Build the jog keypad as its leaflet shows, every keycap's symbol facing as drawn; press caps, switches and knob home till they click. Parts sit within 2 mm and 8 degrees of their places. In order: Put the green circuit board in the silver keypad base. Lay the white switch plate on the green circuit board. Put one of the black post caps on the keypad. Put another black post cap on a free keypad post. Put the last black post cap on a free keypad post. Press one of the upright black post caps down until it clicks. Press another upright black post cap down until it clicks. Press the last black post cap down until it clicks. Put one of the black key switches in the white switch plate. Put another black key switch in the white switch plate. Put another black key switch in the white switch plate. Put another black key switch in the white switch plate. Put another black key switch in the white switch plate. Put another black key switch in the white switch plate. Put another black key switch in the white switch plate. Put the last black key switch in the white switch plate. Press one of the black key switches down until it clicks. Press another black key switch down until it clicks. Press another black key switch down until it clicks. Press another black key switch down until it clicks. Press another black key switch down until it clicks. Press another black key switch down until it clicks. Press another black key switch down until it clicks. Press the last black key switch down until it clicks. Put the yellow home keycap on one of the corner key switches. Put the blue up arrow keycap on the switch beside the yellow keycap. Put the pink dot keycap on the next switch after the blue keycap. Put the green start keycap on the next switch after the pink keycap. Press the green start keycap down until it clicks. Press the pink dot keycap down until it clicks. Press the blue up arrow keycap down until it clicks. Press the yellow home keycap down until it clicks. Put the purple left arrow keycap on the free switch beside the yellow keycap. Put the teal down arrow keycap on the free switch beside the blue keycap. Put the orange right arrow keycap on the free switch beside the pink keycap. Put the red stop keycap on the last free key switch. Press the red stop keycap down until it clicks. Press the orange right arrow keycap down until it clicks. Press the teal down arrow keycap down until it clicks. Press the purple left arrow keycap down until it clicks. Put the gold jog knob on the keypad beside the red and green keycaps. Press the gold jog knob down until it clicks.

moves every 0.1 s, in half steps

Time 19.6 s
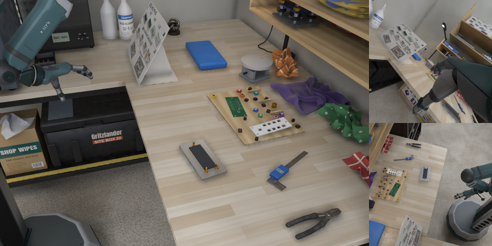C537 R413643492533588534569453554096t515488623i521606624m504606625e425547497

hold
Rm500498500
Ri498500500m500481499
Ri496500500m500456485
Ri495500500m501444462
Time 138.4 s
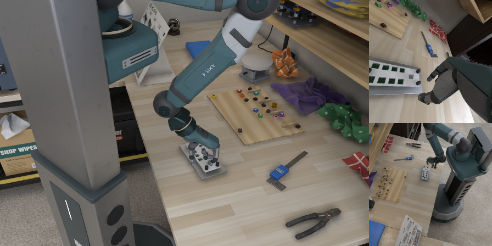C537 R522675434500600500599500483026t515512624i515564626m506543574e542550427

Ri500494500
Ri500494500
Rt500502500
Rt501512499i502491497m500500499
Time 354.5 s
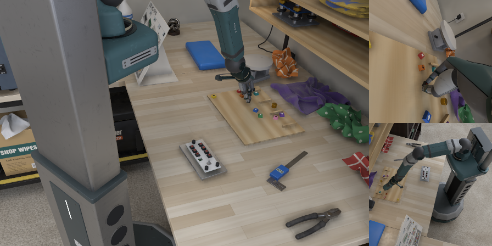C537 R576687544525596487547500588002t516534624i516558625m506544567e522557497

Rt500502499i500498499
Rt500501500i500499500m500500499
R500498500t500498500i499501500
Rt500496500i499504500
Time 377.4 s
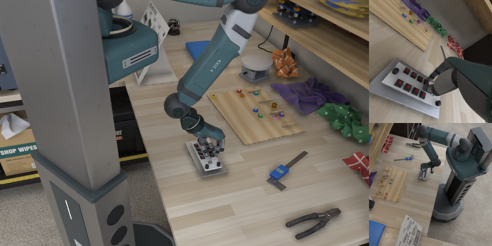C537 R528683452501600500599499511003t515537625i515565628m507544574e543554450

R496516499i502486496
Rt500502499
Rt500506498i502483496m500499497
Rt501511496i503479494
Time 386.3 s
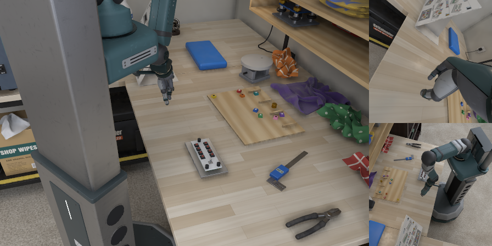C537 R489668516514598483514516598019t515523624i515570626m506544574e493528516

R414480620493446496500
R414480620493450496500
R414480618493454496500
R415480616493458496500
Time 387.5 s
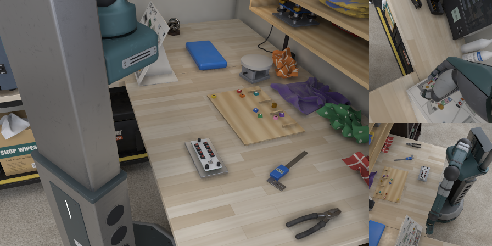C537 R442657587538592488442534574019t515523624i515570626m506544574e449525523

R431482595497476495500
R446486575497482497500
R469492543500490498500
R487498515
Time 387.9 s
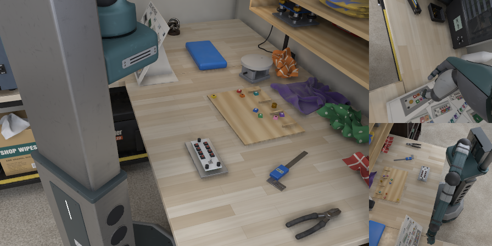C537 R433655600542590490435537566019t515523624i515570626m506544574e444536524

hold
R500498500
R499502502502500500500
R494518516508496500500
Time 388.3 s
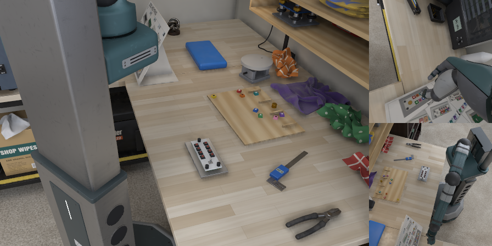C537 R433655601542590492435536566019t515523624i515570626m506544574e444536524

R490534527515492501500
R487540530516490500500
R488536528516490500500
R494522516
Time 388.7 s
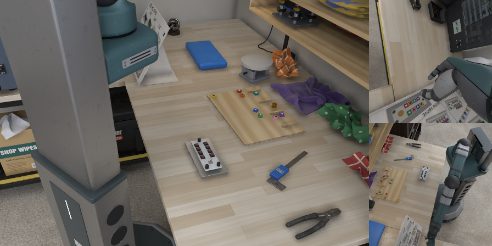C537 R431663607542590504431530566019t515523624i515570626m506544574e443545525

R497508505
hold
hold
R515500478502504501500
R532502453501510504500
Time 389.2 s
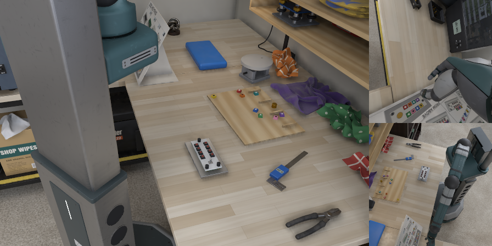C537 R431663606542591505431528566019t515523624i515570626m506544574e443544525

R551504424501518506500
R563506406502522508500
R571506394502526508500
R575508393500528508500
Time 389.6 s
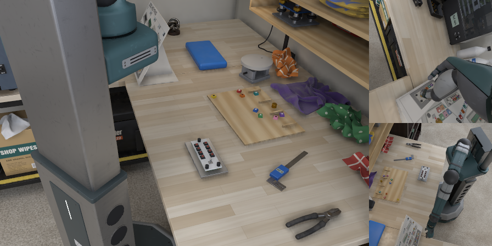C537 R443664588538593501440524576019t515523624i515570626m506544574e448531524

R577508393500530508500
R579510394502532508500
R584510397502536510500
R589512402503542512500
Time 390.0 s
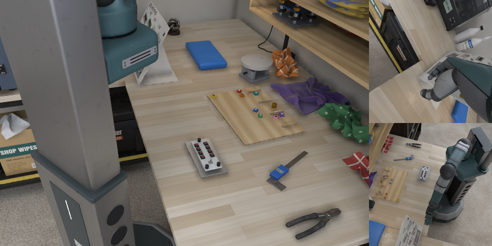C537 R455666568532595496455519587019t515523624i515570626m506544574e457524523

R597512418505548513500
R603514433506554515500
R607516457506558517500
R610516477508558517500
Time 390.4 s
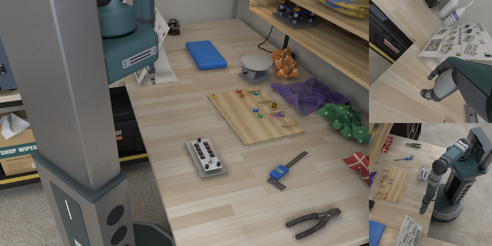C537 R476669552517598490492512599019t515523624i515570626m506544574e472525522

R613516491510556514500
R614516497512556514500
R617516500512556516500
R621514499514558515500
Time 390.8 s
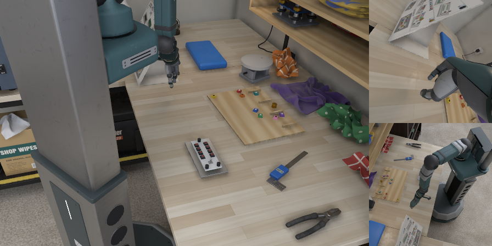C537 R498672551502600493531506595019t515523624i515570626m506544574e489530519

R627516496514556515500
R630516493515556513500
R633516490517556512500
R631518488517554512500
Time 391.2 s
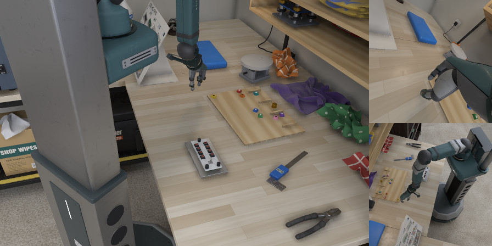C537 R523675550491599506565501576019t515523624i515570626m506544574e504536512

R613526489515544509500
R586532491510532508500
R550524494507518502500
hold
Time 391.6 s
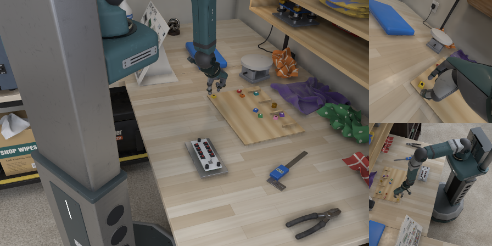C537 R540681549488598516582501558019t515523624i515570626m506544574e513544507

hold
hold
hold
hold
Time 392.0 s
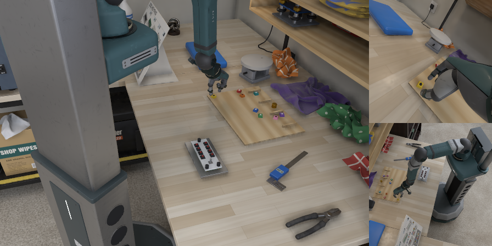C537 R541681549489598517582500557019t515523624i515570626m506544574e513544507

R499514513498496500500
R496526524498494500500
R497532521
R498526509
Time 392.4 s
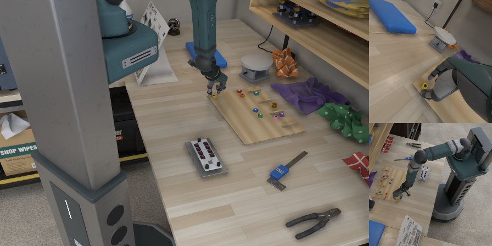C537 R540686553488598515580501559019t515523624i515570626m506544574e512548508

R500516500
R500506498
hold
hold
Rt500505500i500494500
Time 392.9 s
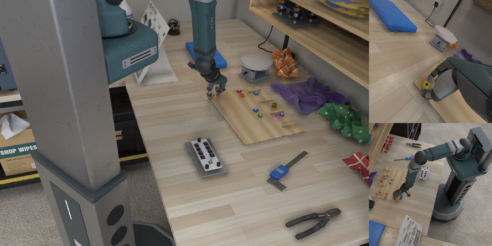C537 R540687552488598516580500559019t515523624i515570626m506544574e512551508

hold
hold
Rt500504500i500494499
Ri500494500
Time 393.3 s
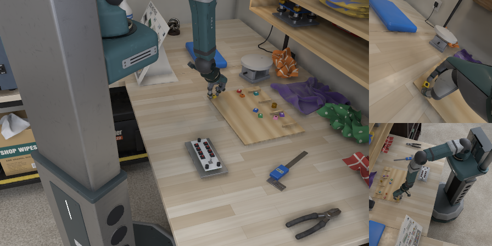C537 R540687552488598516580500559011t515528624i516564626m506544574e512551508

Rt500503500
Rt500503500i500495500
Rt500504500i501494500
Rt500501500i500497500
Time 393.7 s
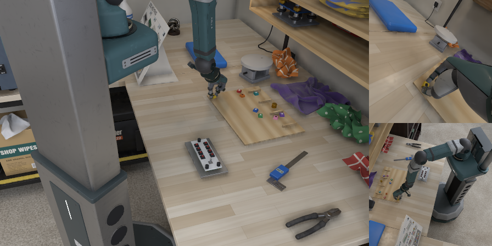C537 R540687552488598516580500559005t515531624i516559626m506544574e512551508

Rt500503499i501496498m500500499
R500500500500498498500m501500497
R500500502495490495500t500506499i501494499
R499500504487480491500m500500497
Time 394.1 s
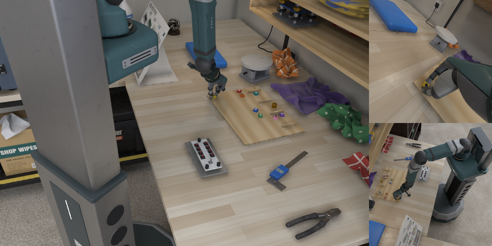C537 R540687552489598514579500562005t515531624i516558625m506544572e512551508

R497500505484470485500m500500497
R497502503484468483500
R497502503486468483500
R497502503488472484500
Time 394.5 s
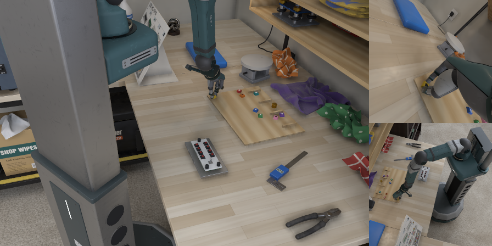C537 R540687553498600502564500577004t515531625i516557626m506544569e511550508

R499502502492482492500
R498502500
hold
hold
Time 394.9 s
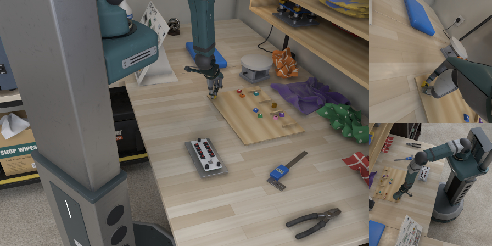C537 R540687553502600498558500582004t515531625i516557626m506544569e510550509

R500500500t501504499i501496498m500500499
R500498500t500501500i500499500
Rt500499500i500501500m500500501
R500500500502502501500t500497500i500503500m500500501
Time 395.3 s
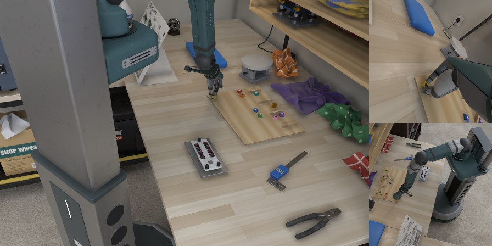C537 R540687553502600498558500582006t515530625i516558627m506544569e510549509

R501502498506512507500t500495500i499505500
R501502498509520510500t500488500i499516499m500500502
R501502498506516509500t500492500i499512499
Rt500498500i500508499m500500502
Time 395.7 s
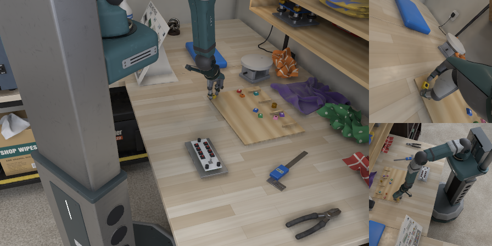C537 R540687553497600502565500576021t515521625i515570626m507544571e511550508

Ri500501500m500500502
Rm500500502
Rt500508500i500495500m500500503
R498498500497490495500i500494500
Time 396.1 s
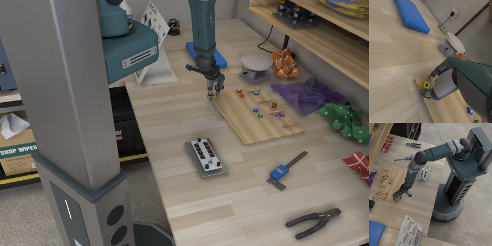C537 R540687553497600502565500576015t515526625i515569626m507544574e511550508

R496498501491480490500t500507500i500494500
R496500501494482491500t500506500i500494500
Rt500506500i500494500
Rt500506500i500493500
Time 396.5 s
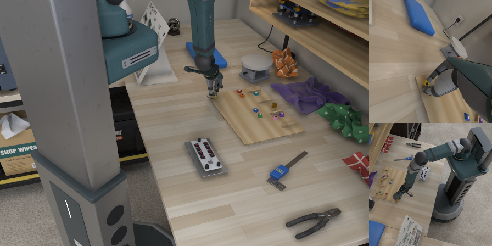C537 R540687553502600499558500582005t515533625i515562626m507544575e510550509

R500500500500500500500t500506500i501493500
Rt500504499i501496499m500500499
R500500498500502502500t500505498i501495498m500500497
R501502498503510505500
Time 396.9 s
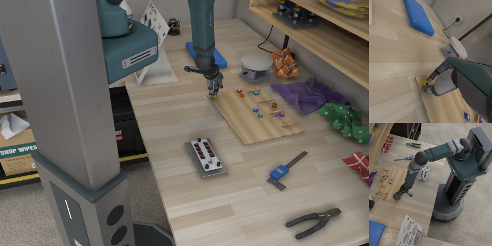C537 R539687553502600499559500581003t515534625i516561626m507544573e510549509

R501502498507518511500m500500497
R503502497509522512500m500500497
R503500497511522512500
R501500498508514506500
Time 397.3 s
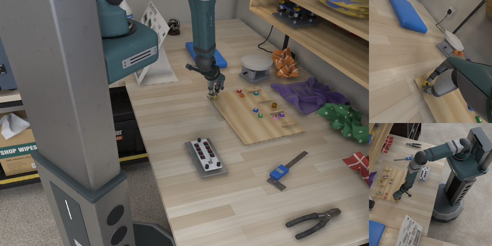C537 R540687553494600506570500571003t515534625i516560626m507544570e511550508

R500500498503506503500
hold
hold
Rt501504499i500497499m500500499
R502498501t500501500i500499500
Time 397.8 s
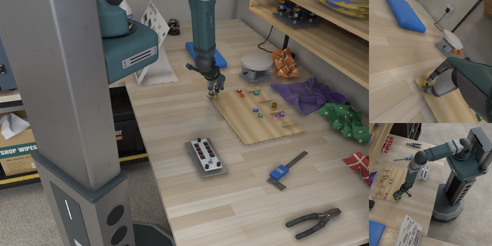C537 R540687552493600506571500571003t515534625i516561626m507544569e511550508

Rt500499500i500501500m500500501
R500498500t500497500i500503500m500500501
R498500500497492497500t500495500i500505500
R499502502494486493500t500489499i499511499m500500502
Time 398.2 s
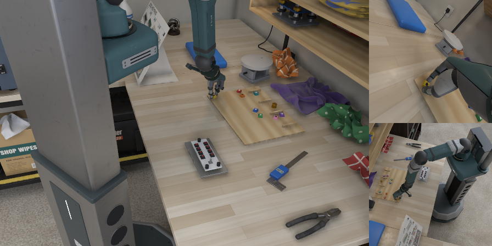C537 R540687552494600506571500571006t515532625i516562626m507544570e511550508

R500502502494488493500t500491500i499508500
Rt500494500m500499503
Rt500499500m499500502
Ri500499500
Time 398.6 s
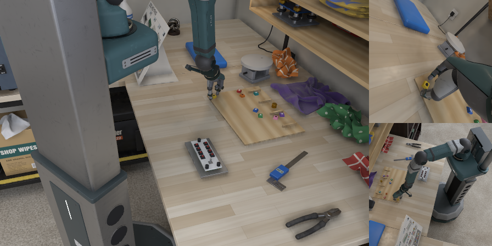C537 R540687553497600503566500575019t515523625i515571626m506543573e511550508

Rt500508500i500493500m500500501
R498502500t500506500m500500501
Rt500506500i500493500
R500502500t501505500i501492500
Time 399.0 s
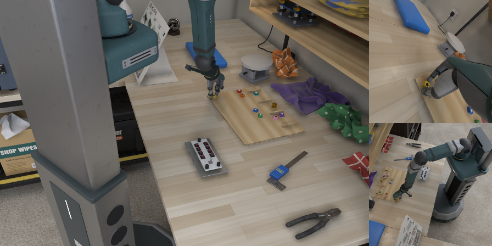C537 R540687553497600503566500575010t515529625i515565626m506543574e511550508

Rt500505500i501492500
R500502498t500505500i501492500
Rt500505500i501491499
Rt500504499i501493498
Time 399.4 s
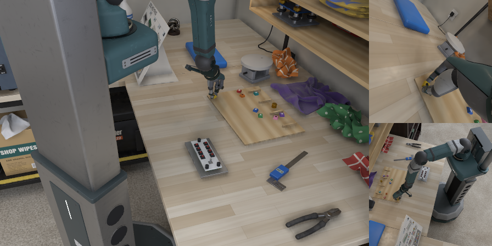C537 R540687553497600503566500575004t515532625i515559627m506543574e511550508

Rt501508497i502490496m500500498
Rt501512495i502488495m500500497
hold
Rm500500497
Rt501511497m500500497
hold
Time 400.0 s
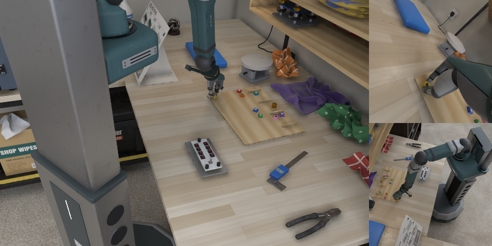C537 R540687553497600503566500575003t515532624i516558626m506544569e511550508

R500500500m500500497
R500496500
R500490500i502490497m500500497
R500484500
R499470494t502512497m500500497
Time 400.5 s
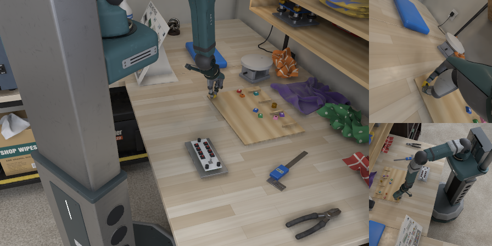C537 R540686552497600503566500575003t515533624i516558626m506544566e511548508

R498460484500502500500
R494458452500506500500
R489462420500510500500t501511497i501489496m500501498
R483476397500512500500
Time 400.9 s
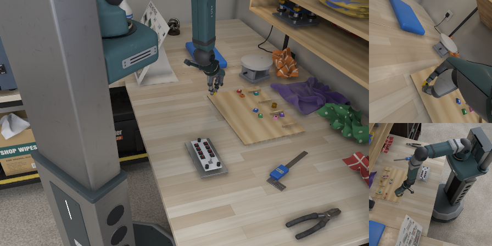C537 R538678544497600503568500573003t515533624i516559626m506544564e513539506

R483488389500514500500
R482498385498516500500
R484498384498516500500
R484500384498518500500
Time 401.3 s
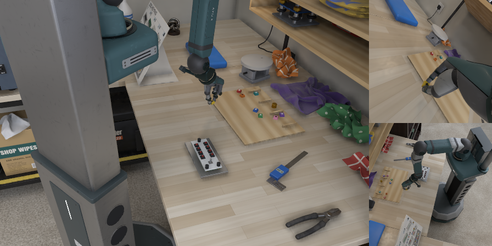C537 R534676521497600503576500565004t515533624i516558626m506545563e519535500

R484498384500520500500
R484500384500522500500
R484500384500524500500
R484500384498526500500
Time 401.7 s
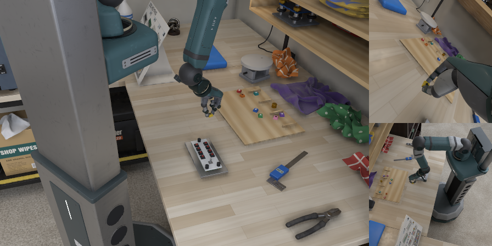C537 R530675498498600504585500553004t515533624i516558626m506545563e527538490

R484498384498528500500
R484500386500530500500
R484506393500532500500
R488514418498524500500
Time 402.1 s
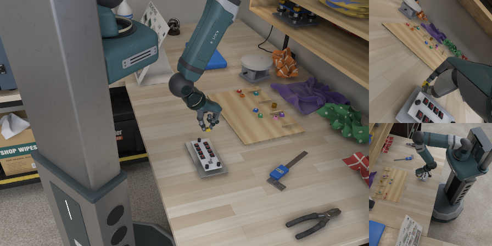C537 R527675476499600505594500534004t515533624i516558626m506545563e536543475

R493520448498516500500
R498518474
R499510488500504500500
R501504494
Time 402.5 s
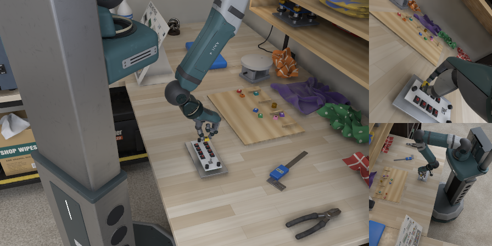C537 R526679469499600504596500527004t515533624i516558626m506545563e539548469

hold
hold
hold
R500506500498498499500
R500510500498496499500
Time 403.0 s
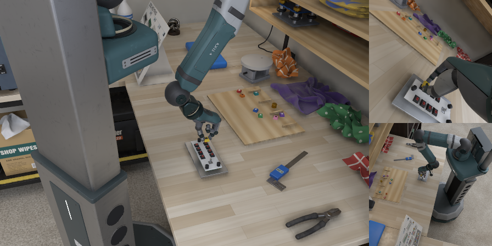C537 R526679468499600504596500527004t515533624i516558626m506545563e539549468

R500512500
R500510500
R498508500
R498506500
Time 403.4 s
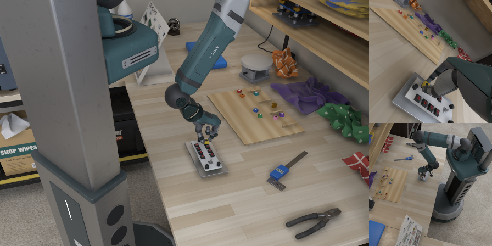C537 R526681468499600503596500528004t515533624i516558626m506545563e539551468

R500504500
hold
hold
Rt501508498i501492498
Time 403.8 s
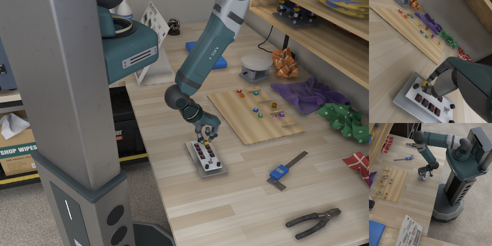C537 R526682468499600503596500528004t515533624i516558626m506545563e539551468

Rt500503499i500497499
Rt500499500i500501500
R500502500t500497500i500503500
Rt500495500i499505500
